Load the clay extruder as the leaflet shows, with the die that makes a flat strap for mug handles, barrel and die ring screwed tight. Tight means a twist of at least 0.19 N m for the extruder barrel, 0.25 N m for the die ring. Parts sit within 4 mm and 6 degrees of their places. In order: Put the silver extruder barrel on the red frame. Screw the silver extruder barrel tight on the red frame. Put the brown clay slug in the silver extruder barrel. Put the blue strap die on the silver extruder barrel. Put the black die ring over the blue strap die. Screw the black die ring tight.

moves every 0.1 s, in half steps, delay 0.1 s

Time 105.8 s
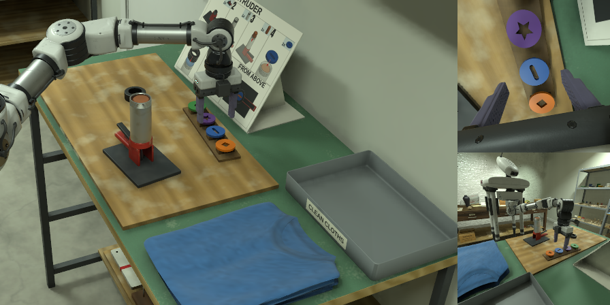C534 R507757667500600500592500538075e417706662

hold
hold
R500508500500500500487
R500520500
R500534500
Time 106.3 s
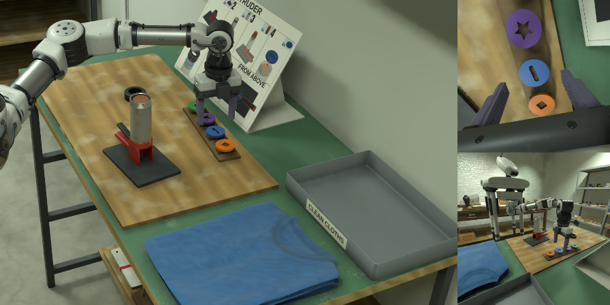C534 R507758667500600500592500538075e417706662

R501540499
R501534499e500510503
R500524500
hold
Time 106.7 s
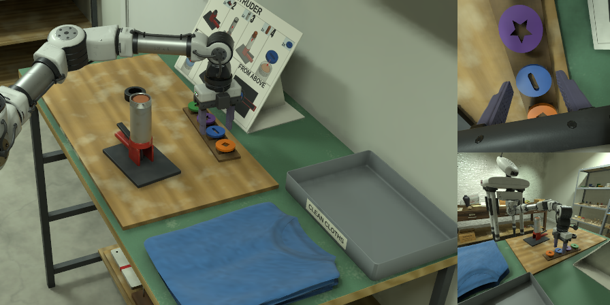C534 R507766666500600500592500538062e417710663

hold
R500500500
R500500500500500500480
hold
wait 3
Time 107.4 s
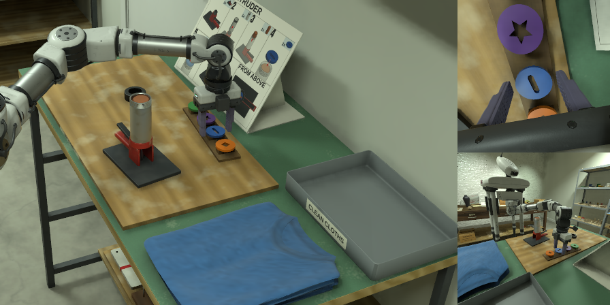C534 R507767666500600500592500538058e417710664

hold
hold
hold
R500486500500500500490
R500470500
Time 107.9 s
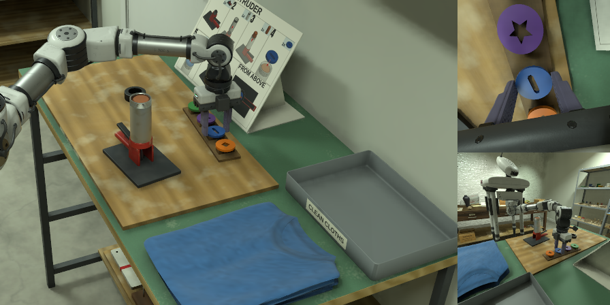C534 R507766666500600500592500538049e417710664

R499446499
R494426495500498500500e498462490
R484408488e488450489
R471400482e478446491
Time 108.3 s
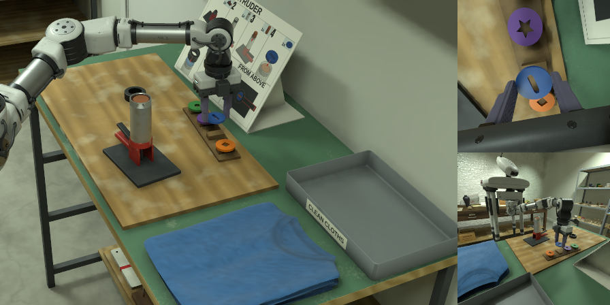C534 R506753666500600500592500539049e417705662

R456404474500498500500e464446495
R445412465e454450497
R435422459499498501500e445456499
R428430455499498501500e439458500
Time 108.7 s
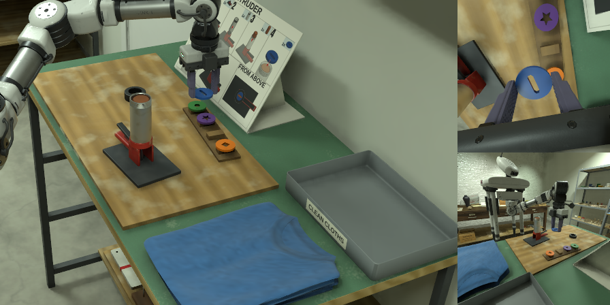C534 R496733659501600501592499540049e409694661

R422440452499498501500e439478505
R417448448499498501500e441498512
R414460446499498501500e437496508
R413470444499498501500e431486503
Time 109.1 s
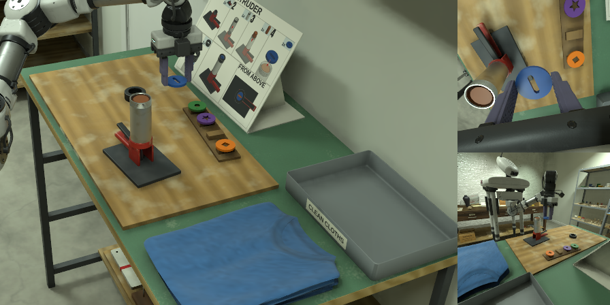C534 R479721648501600501591499541049e396689662

R416484447499498501500e433488500
R428500455e442498502
R453514469e462506504
R476520484
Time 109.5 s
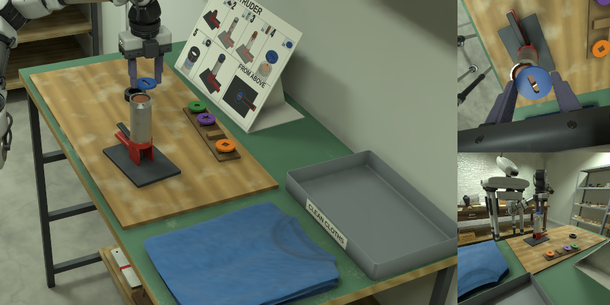C534 R463719638501600501591499542049e381686662

R491516495499498501500
hold
hold
hold
R500506500
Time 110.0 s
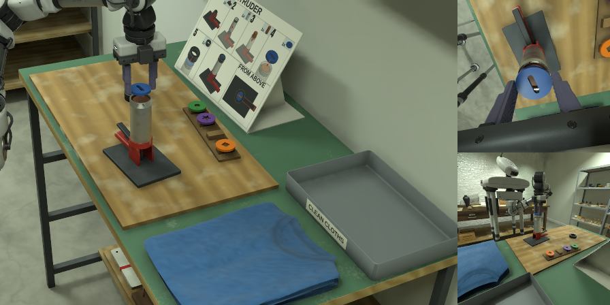C534 R461721637500600500590500543049e379688663

R500512500
R500518500
R500520500
R500516500
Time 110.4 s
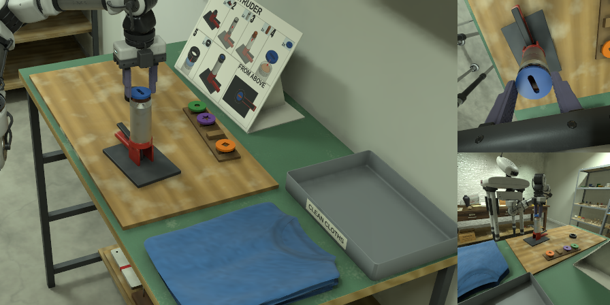C534 R461724637500600500590500543049e379689663

R500510500
R500506500
hold
hold
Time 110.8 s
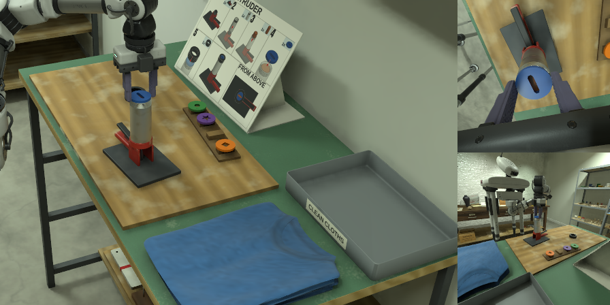C534 R461726637500600500590500543049e379690664

R500500500499500499519
hold
hold
hold
hold
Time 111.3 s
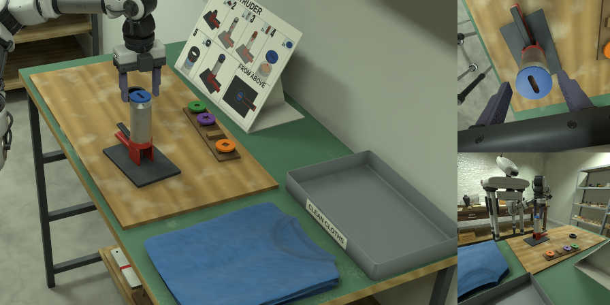C534 R461726637501600500590500543068e378691664

hold
R500490500500496500500
R500478503500490500500e498480490
R498476520501484501500e491480489
R494484540501478501500e484490494
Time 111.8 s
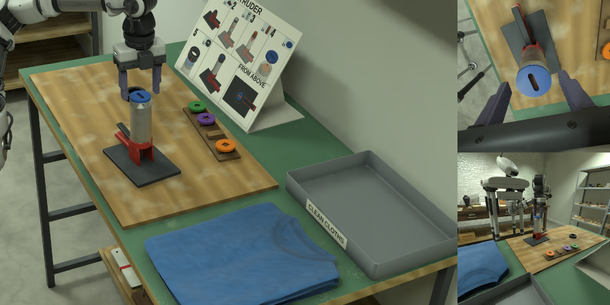C534 R461724637501600500589500546068e378689663

R491504564500470500500e476502500
R488524583500466500522e469512505
R487534593500464500500e469516505
R487538593500462500500e473518506
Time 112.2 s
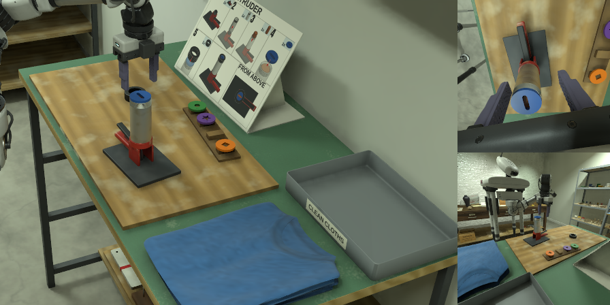C534 R459724649500600500577500563068e373689663

R487538590500462500500e479518506
R487540590500464500500e482518505
R489540591501464501500e488518505
R489540591503462500500e492518506
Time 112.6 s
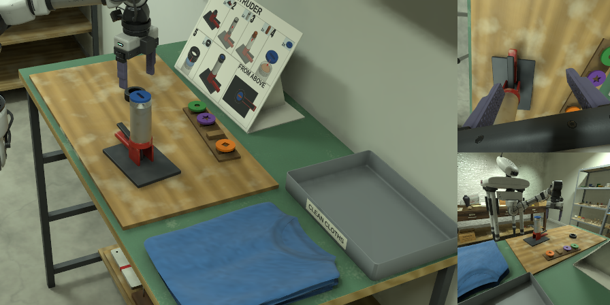C534 R456732669500600499557501582090e369693664

R487542590501462499500e493518507
R486544589500462500500e498520509
R488544589501464501500e503522508
R490544587503464500500e510522509
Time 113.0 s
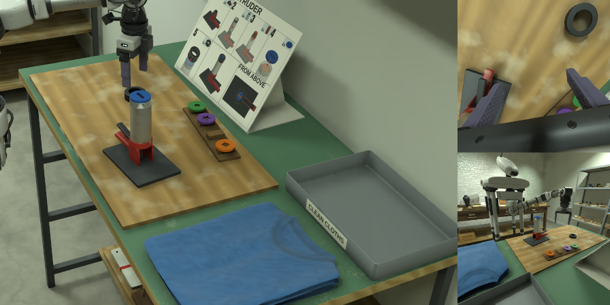C534 R453741689500600499531501595090e367697666

R488546586501464499500e512524511
R488546583500464500500e515526510
R490544571501468501500e518524510
R495540557503474500500e515522508
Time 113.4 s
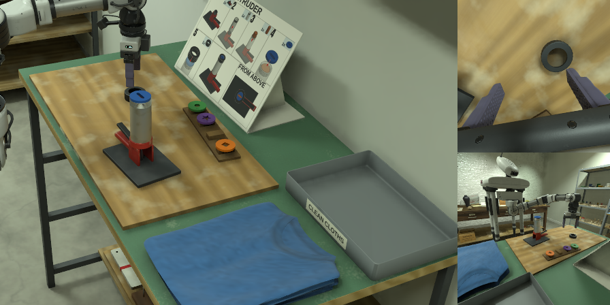C534 R450751707500600499505501600090e370702668

R495532539503482500500e510516506
R497522521500488500500
R499510510
hold
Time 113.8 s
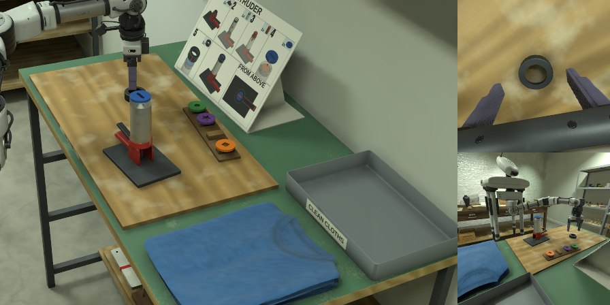C534 R449758716500600500490500599090e373706670

hold
hold
R503506500500500500487
R504516498
R507530498
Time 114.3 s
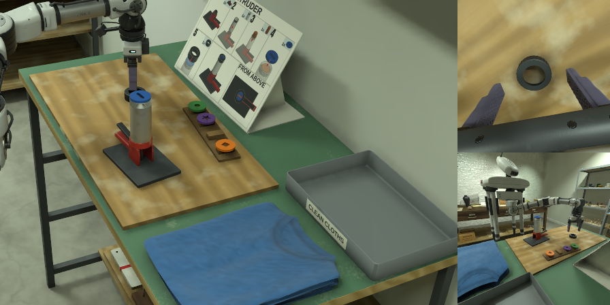C534 R449759717500600500489500599090e373707670

R508540499
R506544500
R501540499e496516502
R500528500e497506500
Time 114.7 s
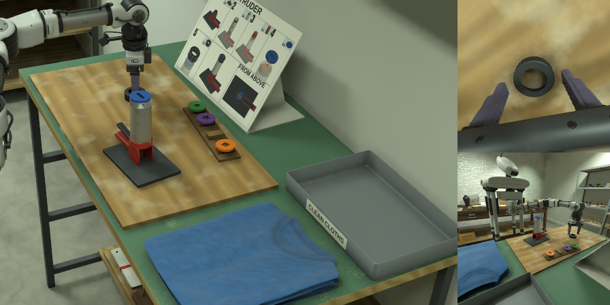C534 R451767716500600500489500599077e374711671

R500516500501500499500
R500508500
R500504500
hold
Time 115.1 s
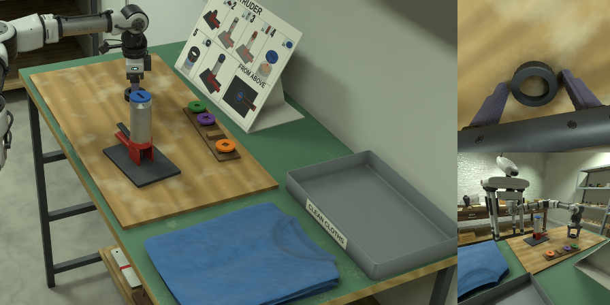C534 R451771716500600500489500599077e373712671

R500500500500500500469
hold
hold
hold
hold
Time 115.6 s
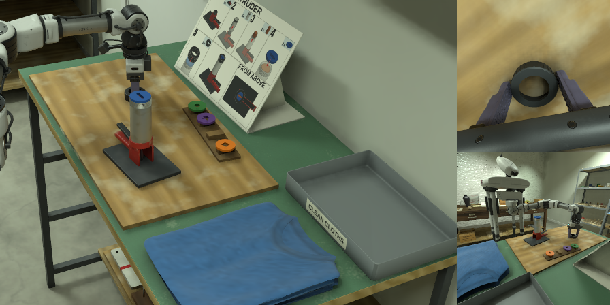C534 R451771716500600500489500599059e373712671

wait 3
R500490500
R500476500
R501454496500498500500
R502438489500494500500
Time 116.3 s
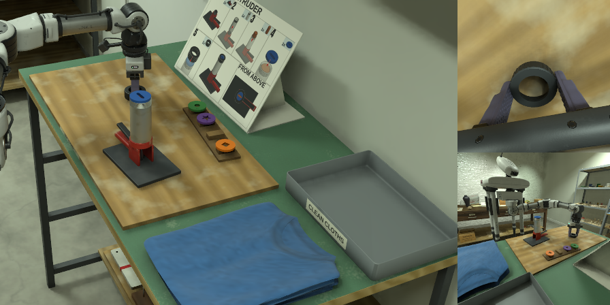C534 R451769716500600500489500599059e373711671

R502428470500488500500e496456489
R505426449499480501500e492450485
R507426434499472501500e486450482
R510432429500468500500e490452484
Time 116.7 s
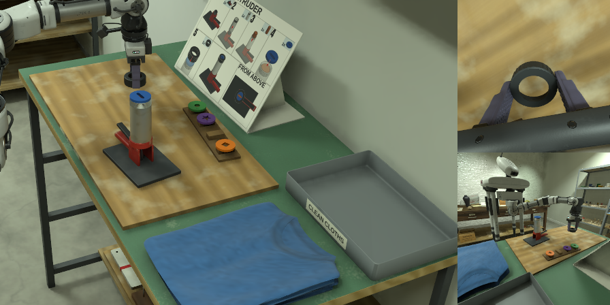C534 R452754710500600500480500598059e372703669

R509436423500464500500e489458482
R509440420497462500500e491478489
R511444419497464500500e492480491
R511446419499464499500e496472489
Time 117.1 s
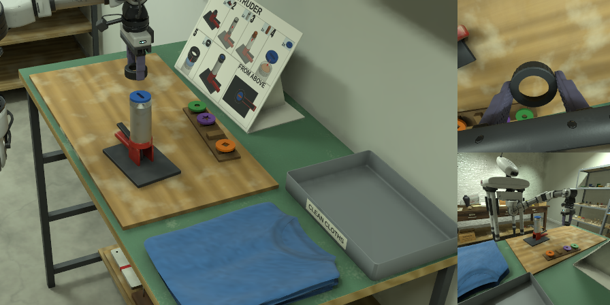C534 R454740694500600501456499590059e369695665

R510446416500462500500e501484493
R509448414499462501500
R510454413497464500500e508484494
R512454411499464499500e512486495
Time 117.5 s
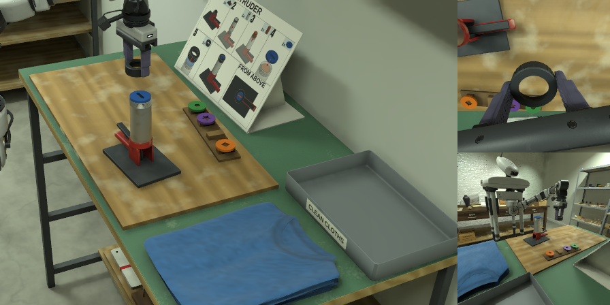C534 R456729676500600501433499574059e369690663

R511458409499464499500e517494499
R511462409499464501500e524490497
R511466409499462501500e524480491
R511474409499464499500e528488495
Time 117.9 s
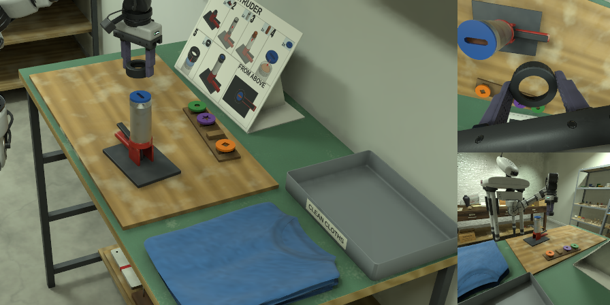C534 R459720657500600501415500553059e372687662

R510488416499468499500e524492497
R507504432497474500500e523500501
R506516457499482501500e519512509
R503520481500488500500e513522512
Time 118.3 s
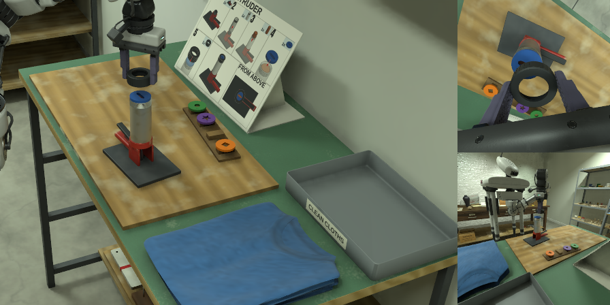C534 R461717639500600500405500532059e378685661

R500514494
hold
R500500500
hold
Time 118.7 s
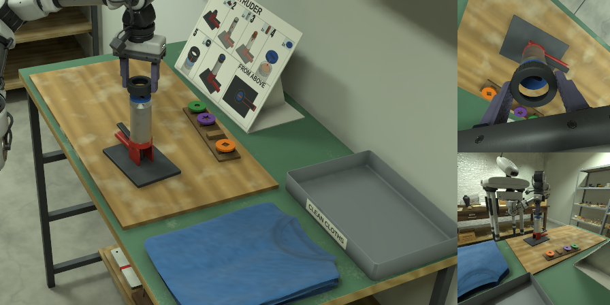C534 R461720636500600501404500526059e379688663

hold
hold
R500502500
R500506500
R500510500
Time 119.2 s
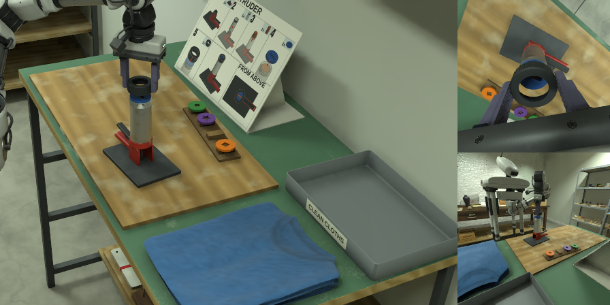C534 R461720636500600501404500527059e379688663

R500512500
R500512500
R500510500
R500510500
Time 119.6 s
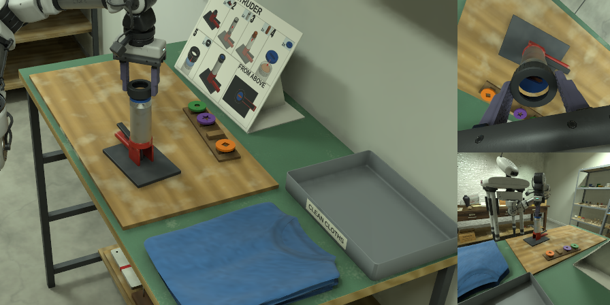C534 R461722636500600500404500527059e379689663

R500510500
R500510500
R500510500
R500512500
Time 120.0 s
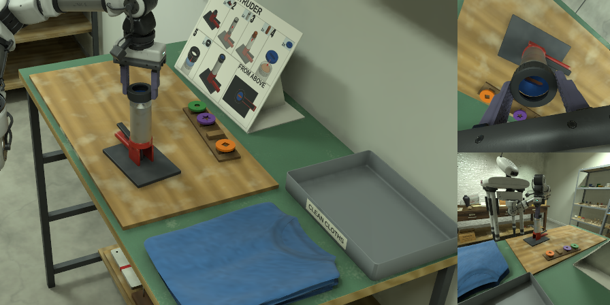C534 R461725636500600501404500527059e379690664

R500512500
R500510500
R500508500
R500500500
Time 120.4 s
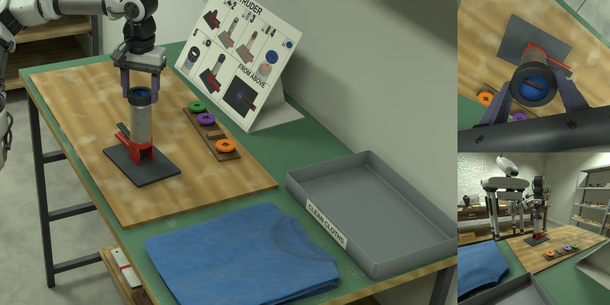C534 R461727636500600501404500527059e379691664

hold
hold
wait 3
R500500500499524499500
R500500500499554499500
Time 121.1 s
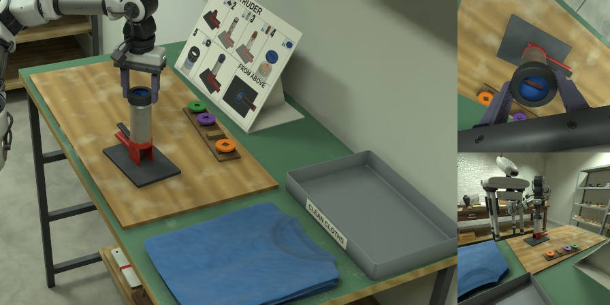C534 R461727636500600501404500528059e379691664

R500500500500580500500
R500500500500594500500e512526511
R500500500500600500500e504510504
R500500500500602500500e499498499
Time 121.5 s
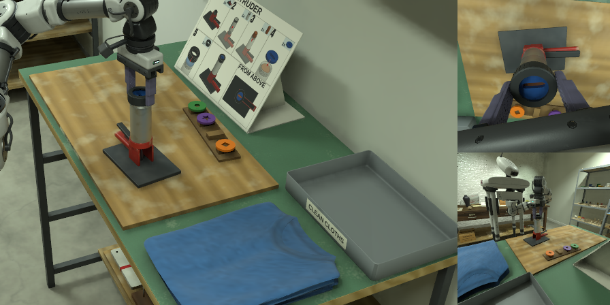C534 R461727636500600500438500578059e382698667

R500500500500604500500e500500500
R500500500500604500500e500500500
R500500500500604500500e499496499
R500500500500604500500e501502501
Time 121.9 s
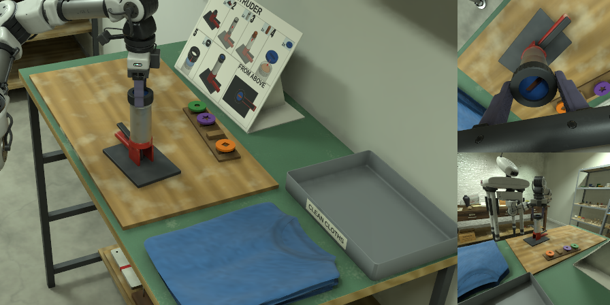C534 R461727636500600500510500600059e382698667

R500500500500604500500e499496499
R500500500500602500500e500502500
R500500500500602500500e500502500
R500500500500604500500e499496499
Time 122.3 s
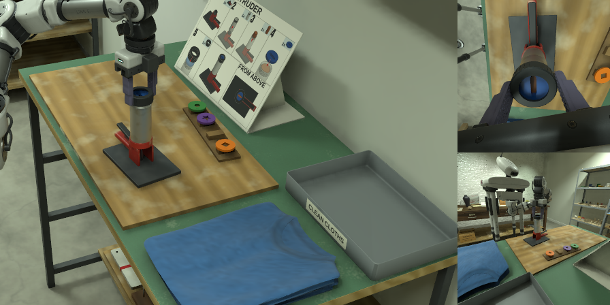C534 R461727636500600500576500565059e382698667

R500500500500604500500e501502501
R500500500500604500500e500500500
R500500500500604500500e500500500
R500500500500604500500e500500500
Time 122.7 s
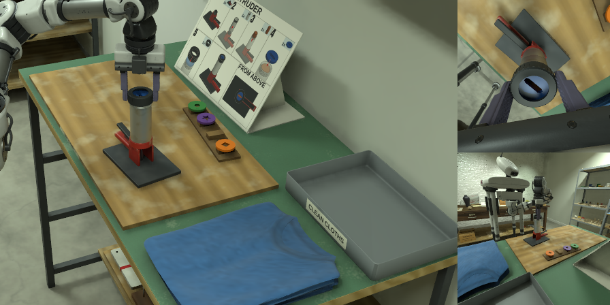C534 R461727636500600500600500493059e382698667

R500500500500604500500e499496499
R500500500500602500500e501504501
R500500500500602500500e500500500
R500500500500600500500e501502501
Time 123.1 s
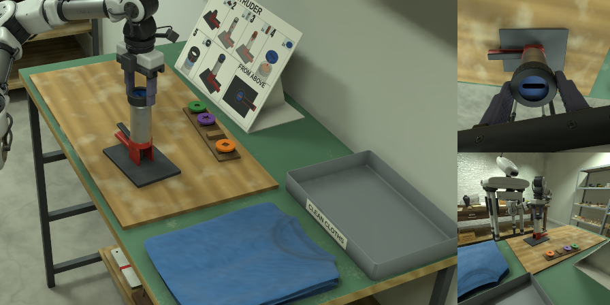C534 R461727636500600500567500426059e382698667

R500500500500586500500e496494499
R500500500500568500515e499498499
R500500500500540500512
hold
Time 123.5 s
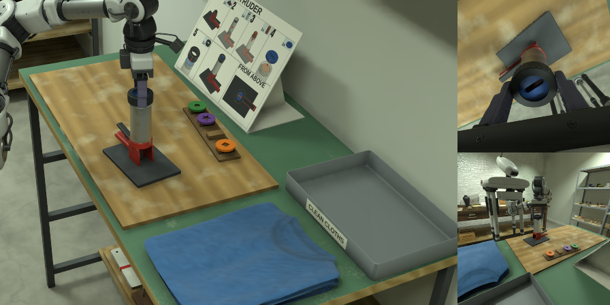C534 R461727636500600500516500401059e382697667

hold
hold
hold
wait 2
R500500500500474500500e491486495
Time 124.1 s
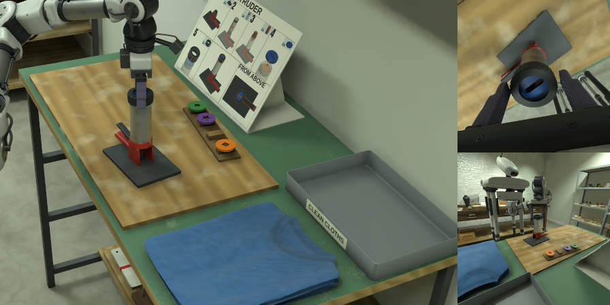C534 R461727636500600500513500401071e382698667

R500500500500444500500
R500500500500418500500e481458483
R500500500500402500500
R500498500500394500500e485472487
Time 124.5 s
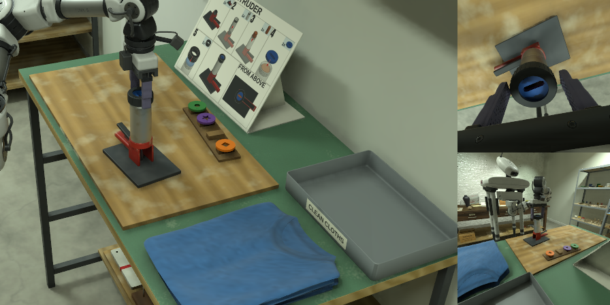C534 R461727636500600500548500412071e380693665

R500500500500392500500e496496499
R500500500500392500500e496496499
R500500500500392500500e499498499
R500500500500392500500e501504501
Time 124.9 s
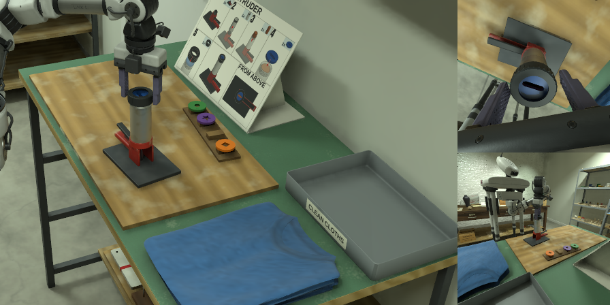C534 R461727636500600500596500473071e378689664

R500500500500392500500e499498499
R500500500500392500500e500498500
R500500500500392500500e503504503
R500500500500392500500e501498499
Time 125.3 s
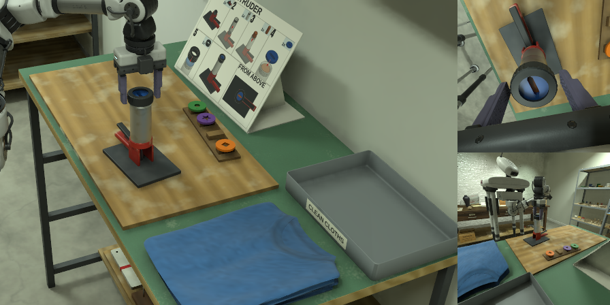C534 R461727636500600500586500551071e378689663

R500500500500392500500e499498499
R500498500500392500500e503504503
R500500500499394501500e500498500
R500502500499392501500e499498499
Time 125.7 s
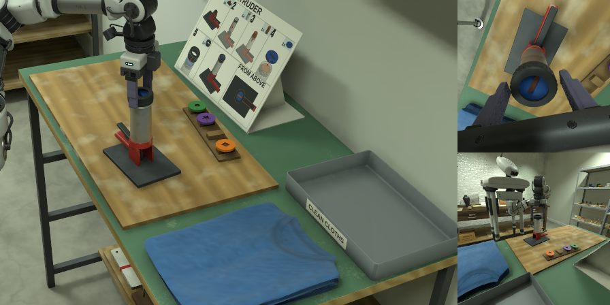C534 R461727636500600500523499597071e378689664

R500500500500392500500e501506501
R500498500500392500500e499500499
R500500500500392500500e499498499
R500500500500392500500e500504503
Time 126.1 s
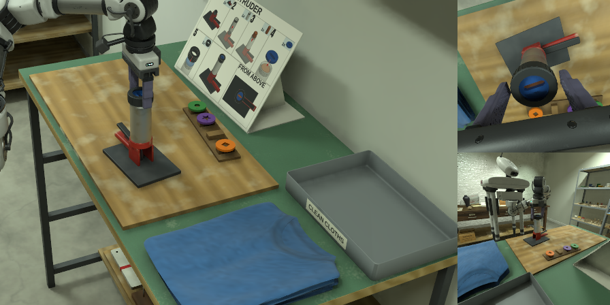C534 R461727636500600500446500584071e378689663

R500500500500392500500e500498500
R500500500500392500500e500498500
R500500500500396500500e500506503
R500500500499410499500e500506503
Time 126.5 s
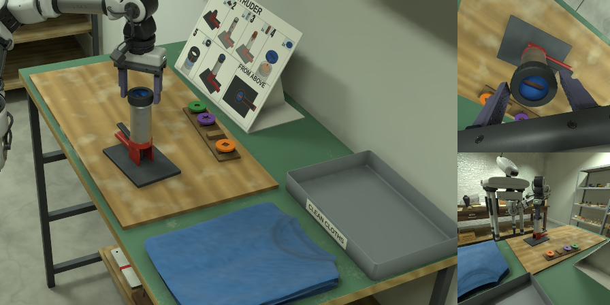C534 R461727636500600500402500520071e378689663

R500500500500430500500
R500500500500462500500
R500500500500488500500
hold
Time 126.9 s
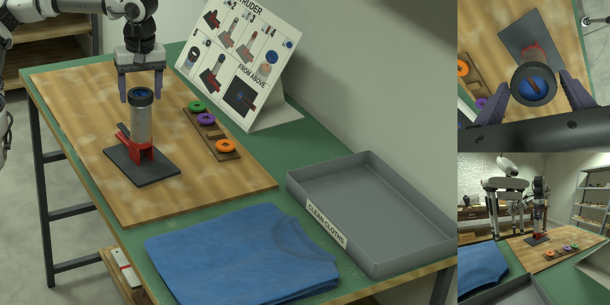C534 R461727636500600500405500469071e378688663

R500500500500500500475
hold
R500500500
hold
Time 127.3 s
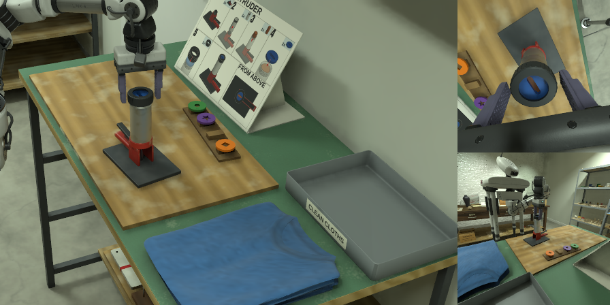C534 R461727636500600500405500468069e377688663

hold
hold
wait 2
R500500500500526500500
R500500500500556500500
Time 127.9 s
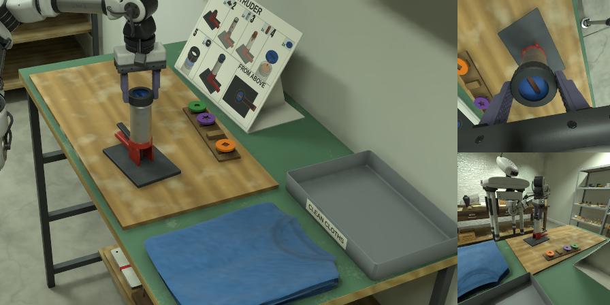C534 R461727636500600500405500470059e377688663

R500500500500582500500
R500502500500600500500e522548520
R500502500500606500500e513530512
R500502500500608500500e504510504
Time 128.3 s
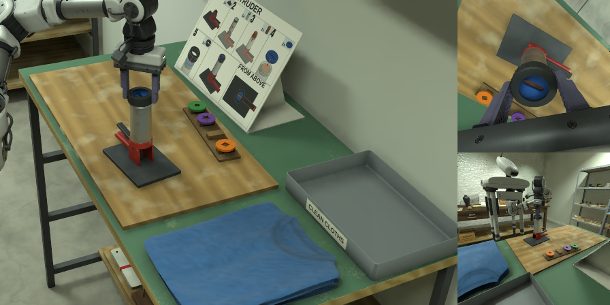C534 R461727636500600500406500534059e381696667

R500502500500608500500e500500500
R500500500500608500500e499496499
R500500500500608500500e501504501
R500500500500608500500e500500500
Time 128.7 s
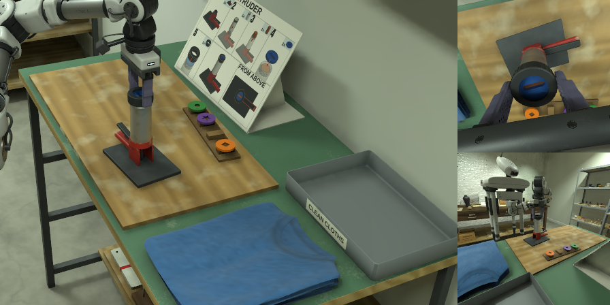C534 R461727636500600500459500591059e382697667

R500500500500608500500e501502501
R500500500500608500500e501502501
R500500500500608500500e500500500
R500500500500608500500e499498499
